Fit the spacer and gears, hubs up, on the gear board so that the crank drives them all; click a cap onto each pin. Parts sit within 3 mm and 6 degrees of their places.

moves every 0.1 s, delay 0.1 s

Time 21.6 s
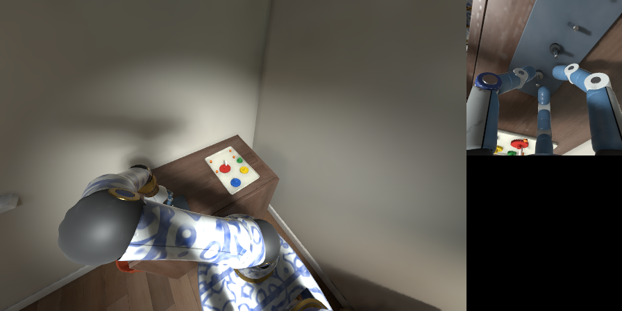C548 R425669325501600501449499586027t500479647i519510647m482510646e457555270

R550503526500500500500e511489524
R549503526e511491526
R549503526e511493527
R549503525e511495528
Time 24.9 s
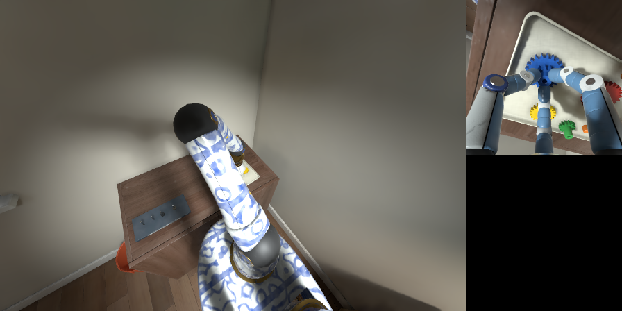C548 R503679365500600500449500586014t500486646i513508646m486508646e479553320

R496494498i492495496m509494496
R490486495t500508496i490494495m510494495
R480482489t500509495m510493494
R469482483t500510495i488494494m511493493
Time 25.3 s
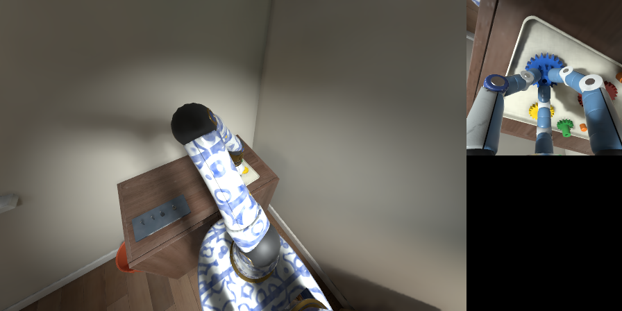C548 R501676364500600500449500586013t500486646i513507646m487508646e479551317

R460485478t500510495i487493493m513492493e487490463
R454487475t500511494m513492492e485492462
R451490474t500512494i486492492m514491492
R450491474i485492491m515491491
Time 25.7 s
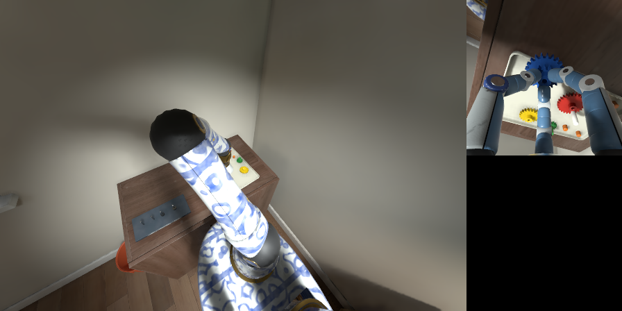C548 R486670356500600500449500586013t500487646i512507646m487508645e474546303

R450493474t500512494
R449494473e489501468
R450495473
R450496473
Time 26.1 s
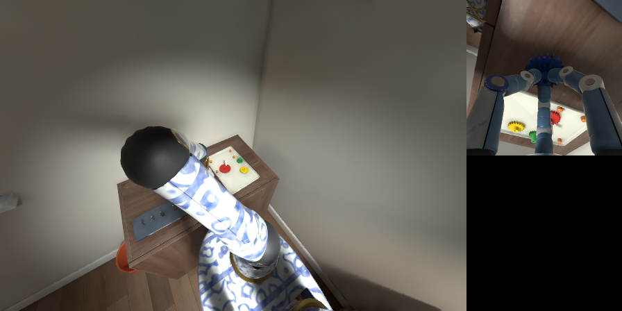C548 R467667346500600500449500586012t500487646i512507645m487507645e470545288

R450497474
R450497474e487509475
R450497473
R450498473
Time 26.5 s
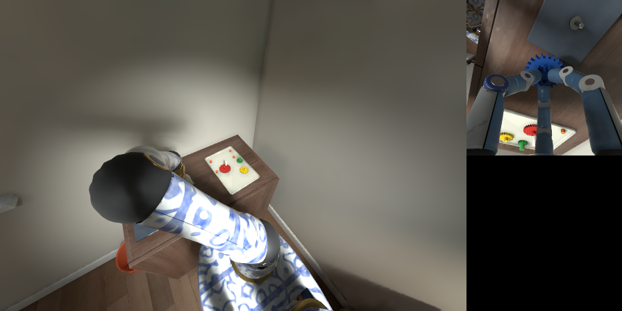C548 R443665334500600500449500586012t500487646i512507645m487507645e465548277

R453498475499500500500
R457499478
R465499482
R474499487e492509490
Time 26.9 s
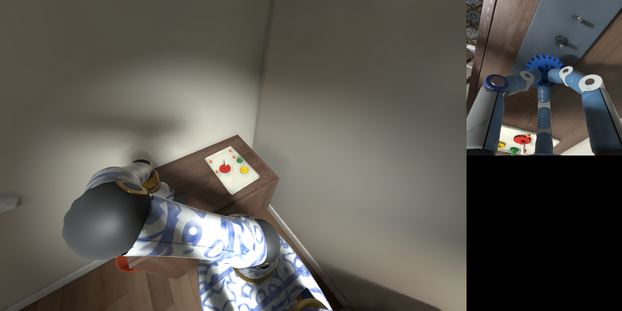C548 R423664323501600500449501586012t500487646i512507645m487507645e459553269

R486500492
R495500497
hold
hold
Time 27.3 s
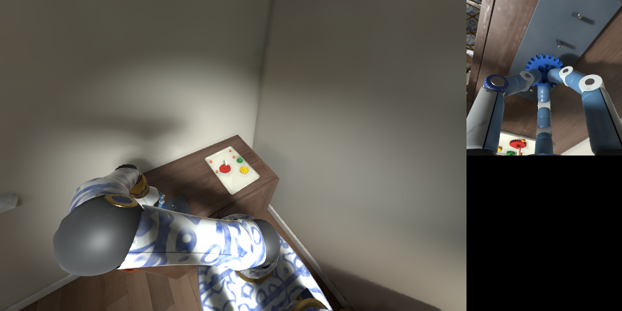C548 R416664319501600499449501586012t500487646i512507645m487507645e457556266

R487502494
R476503488499500500500i485492492m516490491
R477505487
R485504491
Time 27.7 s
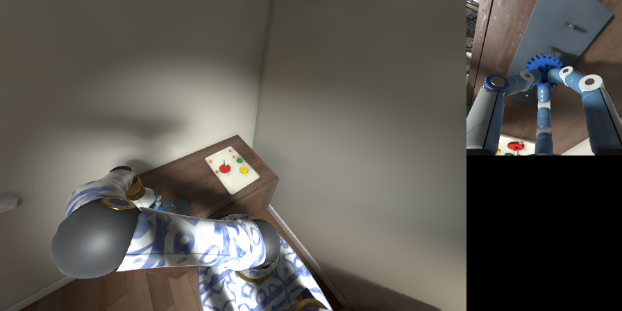C548 R411665316501600499449501586012t500487646i512507645m487507645e455558265

R494505496
R499505500t500510496i488494494m512492493
R501506502t500507497i491496496m510494495
R501506501
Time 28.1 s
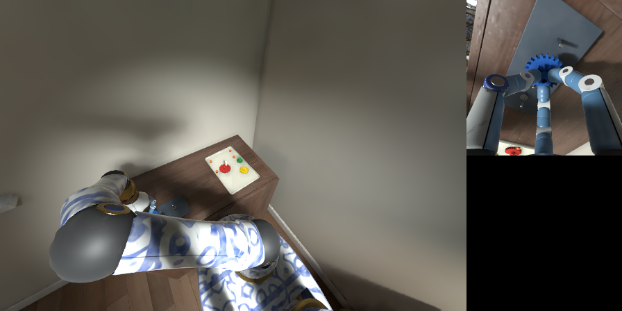C548 R407667314501600498449502586012t500487646i512507646m487507646e453560265

R500504500i492496496m509495495
Rt500506497i492497496m508495495
Ri493497497m507495496
hold
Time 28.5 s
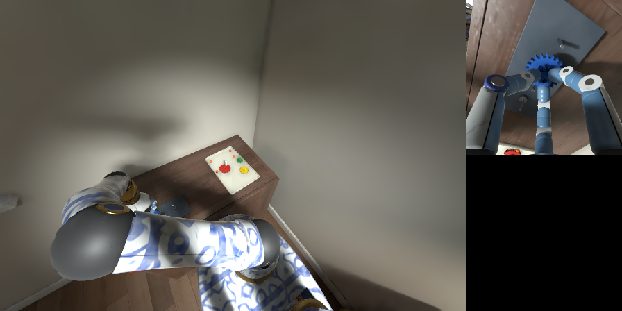C548 R407669314500600498449502586013t500486646i512507646m486507646e452561265

R500501500
R500506501
R500512501
R500514500
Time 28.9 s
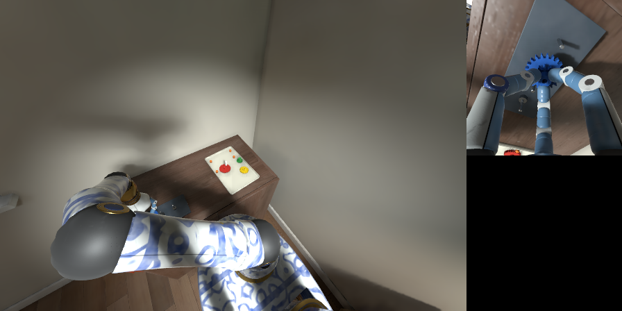C548 R407670315500600498449502586013t500486646i512508646m486507646e452561266

R500513500
R500510500e495507498
R500508500
hold
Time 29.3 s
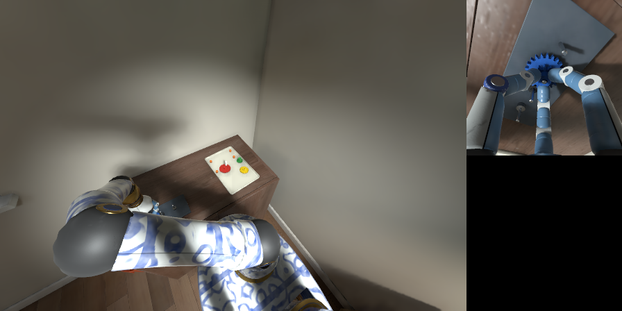C548 R407675314501600498449502586013t500486646i512507646m486507646e449564266

hold
Rm509496496
Ri493496496m509495495
Rt500505498i495497498m507497497
Rt500502499i498499499m502499499
Rt500499500i500501500m499500500
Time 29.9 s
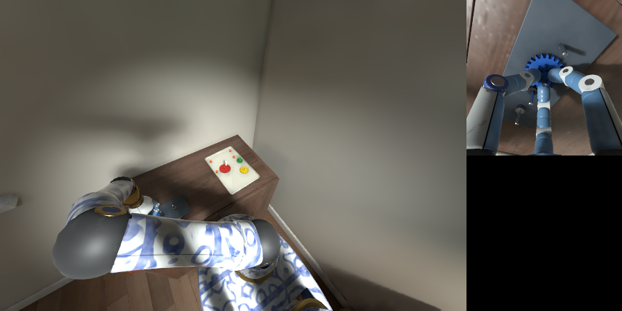C548 R407676315500600498449502586014t500486646i513507646m486508646e449565266

Rt500499500i501501500m499500500
Rt500498500i502501500m498501500
Rt500498500i502501500m498501500
Rt500497500i503502500m497502500
Ri503502500m497502500
Ri503502500m497502500
Rt500499500
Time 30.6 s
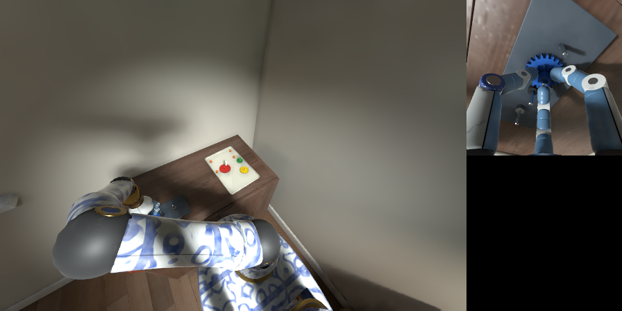C548 R407676314500600498449502586021t500482647i516509646m483509646e449565266

Rt500499500i501500501m501500501
Rt500499500
Rt500499500
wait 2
R502491501
R505483504t500499500i501501500m499501500
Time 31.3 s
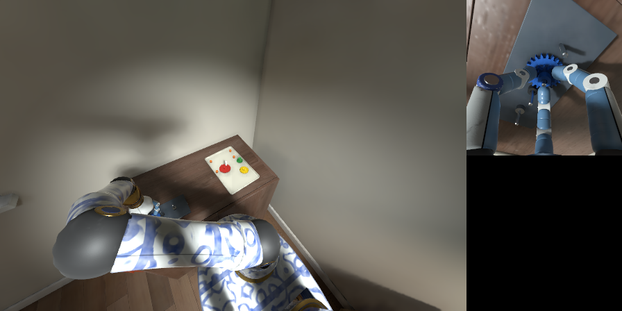C548 R407676314500600498449502586024t500480647i518510647m483510647e449565266

R514481512
R524484521t500499500
R533488529
R538491533e510487518
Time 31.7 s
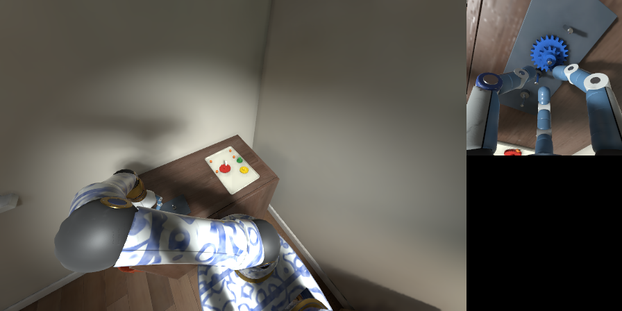C548 R413670319500600498449501586026t500479647i518511647m482511647e453559268

R540494535e508490519
R541496535e508492521
R541498536e508493524
R541499535e507494525
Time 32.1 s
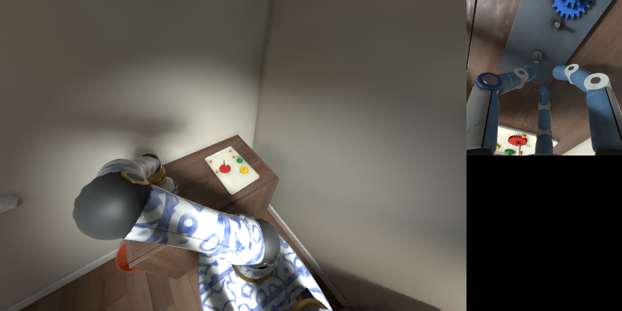C548 R429667334500600498449501586027t500479647i518511647m482511647e457554277

R540499535501500500500e506496525
R540500535
R541501536
R541502536
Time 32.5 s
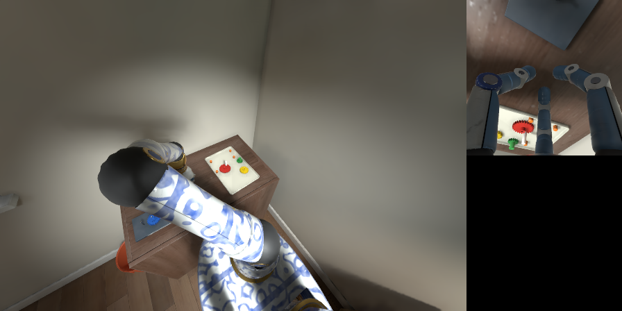C548 R446667349499600499449501586027t500479647i518511647m482511647e461552288

R540502535
R540502535e506506529
R541502535
R540503535
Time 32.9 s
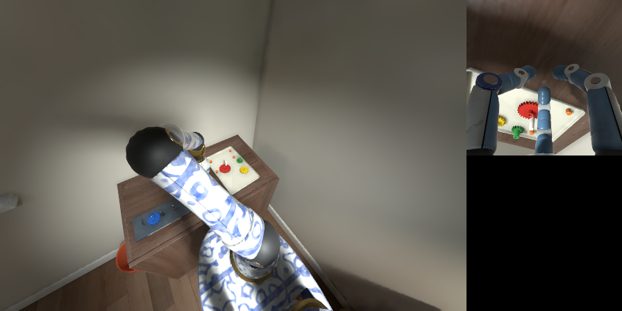C548 R461668362500600499449501586027t500479647i518511647m482511647e464553301

R540503536
R540504535
R541504535501500500500e512512532
R541504535e512514531
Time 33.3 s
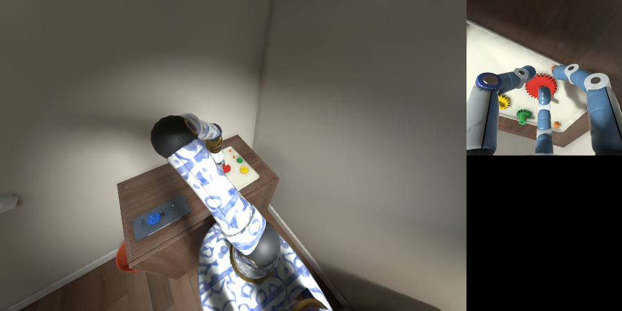C548 R480669378500600498449501586027t500479647i518511647m482511647e469557315

R540505535
R540505535
R537506532
R533506529
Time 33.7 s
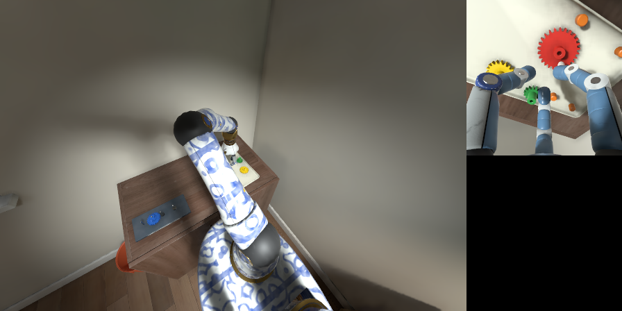C548 R497671393500600499449501586027t500479647i518511647m482511647e476564329

R527507523
R520506517502500500500e509512514
R510504509
hold
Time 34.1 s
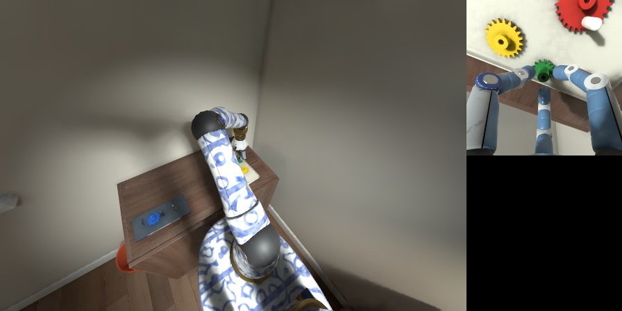C548 R508674402500600499449501586027t500479647i518511647m482511647e483570339

hold
R500499500
R500501500
R500507501
R500513501t500503500i497498500m503498500
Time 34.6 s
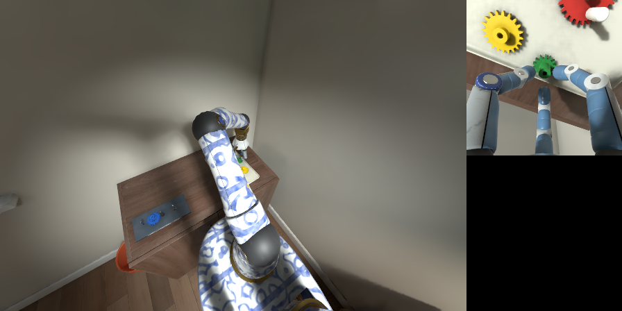C548 R510674404500600500449500586027t500479647i518511647m482511647e483570339

R500512501t500505500i495497500m504497500
R500507500t500505500m504497500
R500503500t500501499i498499499m502499499
Rt500507497i491494495m510495495
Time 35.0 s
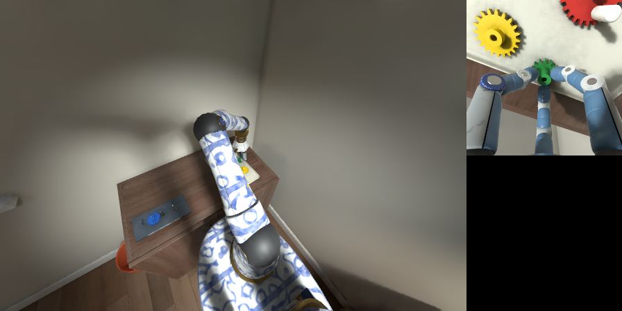C548 R510679404500600500449500586018t500483647i515509647m485508647e483573341

Rt500513493i483490490m517491490
Rt500519490i476486484m523487485
Rt500521488i474485481m525485482
Rt500520489i475486483m524486483
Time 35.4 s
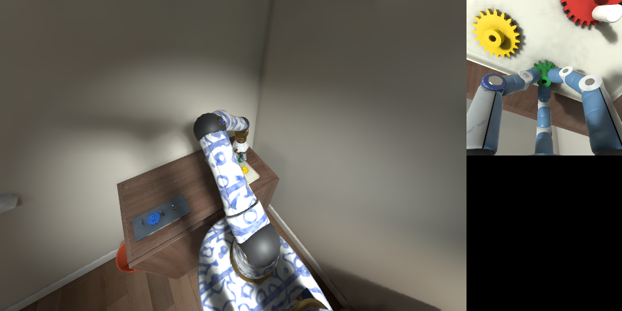C548 R510679404500600500449500586012t500485645i512507645m488507645e483573341

R500498499i476487484
R498491498t500519490i477487484m523487484
R494483495500499500500t500518490m522487485
R486477487i478487485
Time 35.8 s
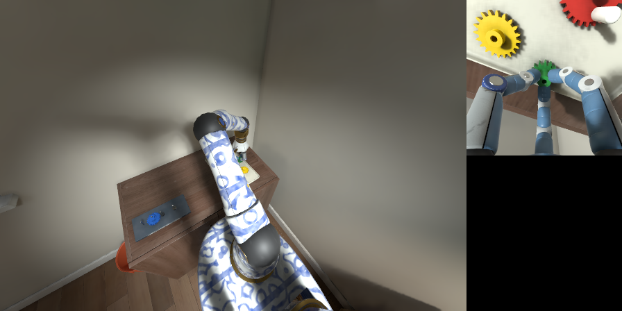C548 R510678404500600500449500586012t500486645i512507645m488507645e483572340

R477476479499498500500t500517491i479487485m521488486
R468478472i479487486
R462481468499499500500m520488487e480479465
R459484466499499500500e479481463
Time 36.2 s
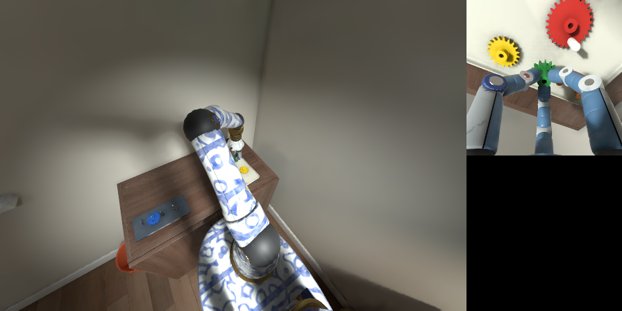C548 R503669398500600500447499585012t500486645i512507645m488507645e479563331

R458487464499498500500t500516491i480488486
R458490464i480488487m519488488
R458491464499499500500t500516492m519489488
R457492464499499500500e488489464
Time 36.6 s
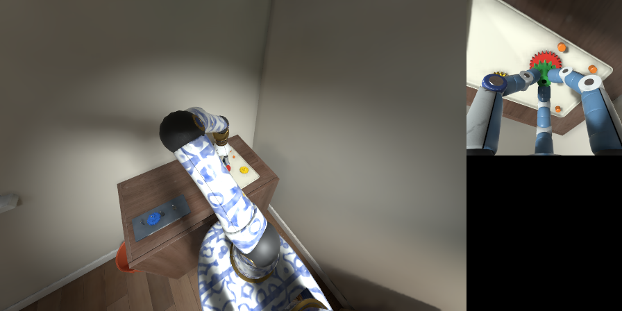C548 R483663382500600500445500584012t500486645i512507645m488507645e472555315

R458494464499498500500e488492465
R458495464i481489488
R458496464499498500500
R458497463t500515492i482489488m518489489
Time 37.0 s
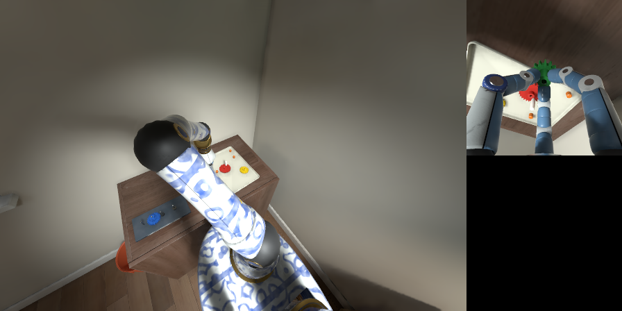C548 R466660366500600500444500583012t500486646i512507645m488507645e467550300

R457497464t500514493i483489489m517490490
R458498464499499500500e492500471
R458499464499498500500e491502472
R458500464e492503474
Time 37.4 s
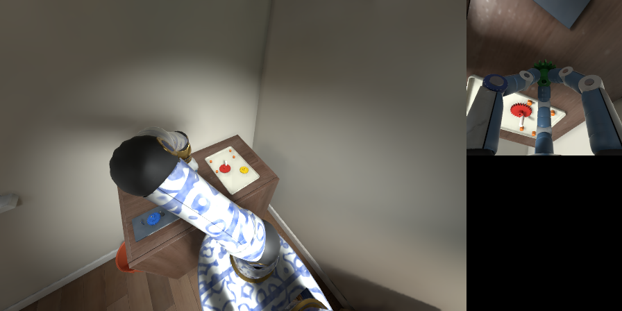C548 R447659351500600500442500582012t500486646i512507646m488507645e465549287

R457501464500498501500t500513493i484490490m516490490e493504476
R458501464e492506477
R458502464500498500500
R458503464
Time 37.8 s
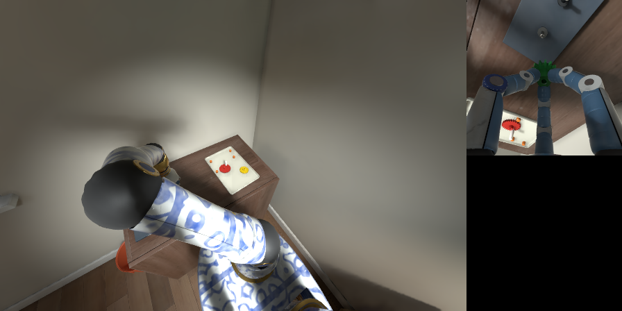C548 R432659338500600500440500580012t500486646i512507646m488507645e461551276

R458504465499499501500
R461506467499499501500
R465507470499498501500e488514485
R473509477
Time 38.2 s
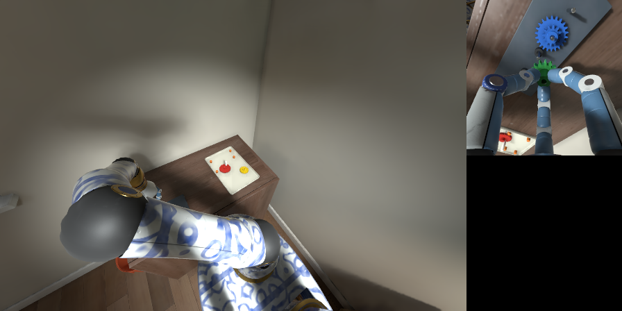C548 R412661321500600499439501579012t500486646i512507646m488507645e457555269

R481510484500498501500
R490507492
hold
hold
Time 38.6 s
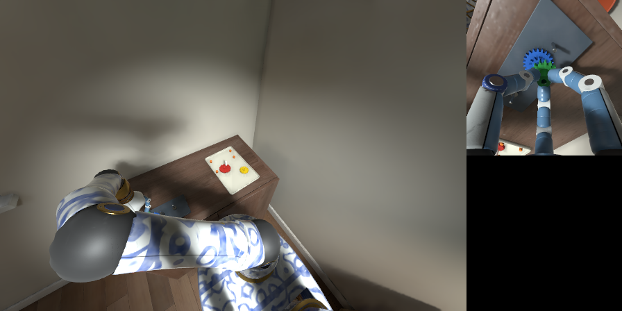C548 R404665314500600499437501578012t500486646i512507646m488507645e453560265

hold
R492501494
R485503488499500499500
R485504487
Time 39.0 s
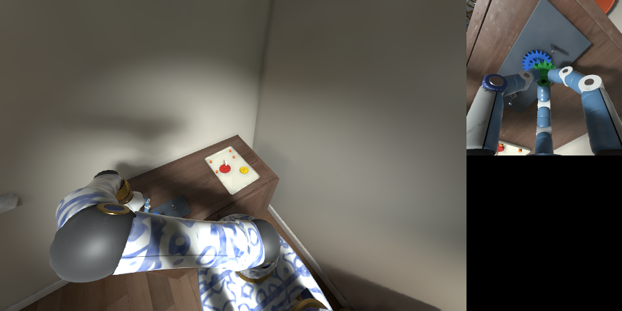C548 R403665313500600499437500578012t500486646i512507646m488507645e453560265

R490504490
R496505496
R499506501
R501506502
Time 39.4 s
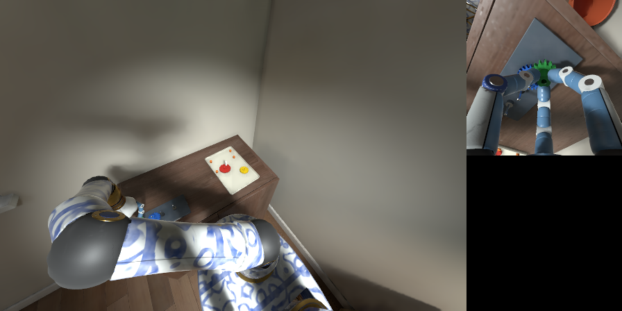C548 R398667309501600498437502578012t500486646i512507646m488507645e450563263

R501506500
hold
hold
hold
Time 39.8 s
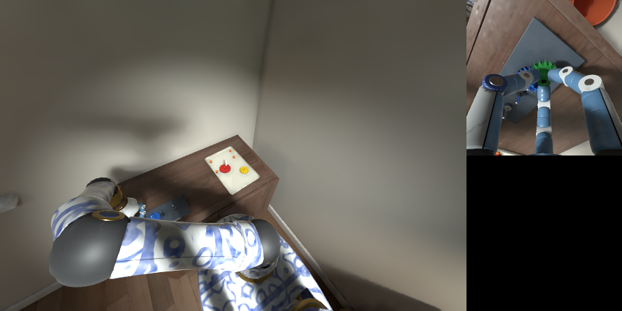C548 R398669309501600498437502578012t500486646i512507646m488507645e450564264

R500506500
R500512501
R500515501
R500513501
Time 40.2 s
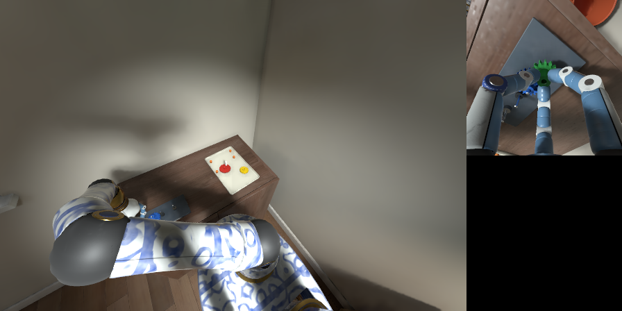C548 R398672309501600498437502578012t500486646i512507646m488507645e449565264

R500510500
R500508500
hold
hold
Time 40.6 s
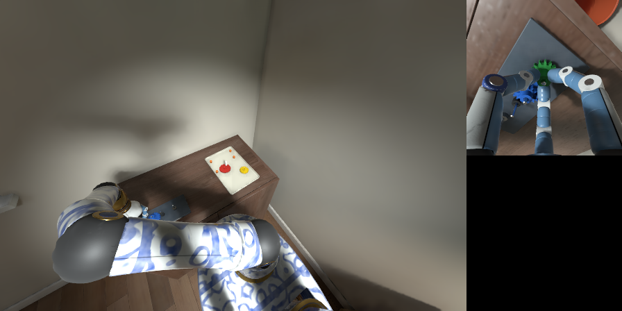C548 R398677309501600498437502578012t500485646i512507646m488507645e447568265

hold
R500500500t500507497i492495496m508495496
Rt500500499i499500500m501500500
Rt500499500i501500500m499500500
Rt500499500i501501500m499501500
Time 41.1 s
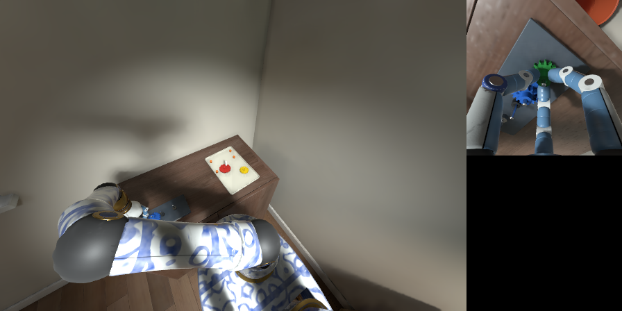C548 R398677309500600498437502578015t500484646i513507646m487507646e447568265

Rt500498500i501501500m498501500
Rt500498500i502501500
Ri502501499m498501499
Rt500499500i502501500m498501500
Rt500499500i502501500m498501500
Rt500498500m498501501
Ri502501501
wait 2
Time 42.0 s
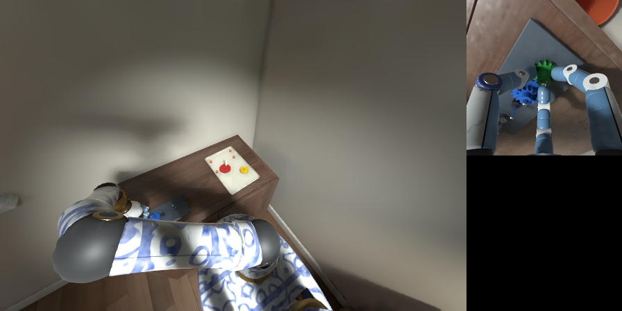C548 R398677309500600498437502578024t500480646i517510646m483509646e447568265

R501490500e503497496
R503480502t500499500i501501500m499501500
R512477508
R524479516
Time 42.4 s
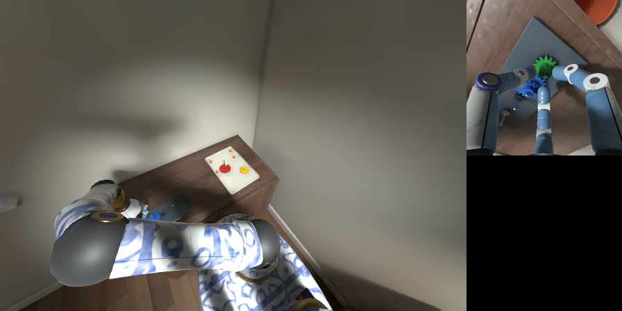C548 R399672310500600498437501578025t500479646i518511647m482510646e448566264

R536485524
R544491529e515481513
R547496531e513484514
R548498531
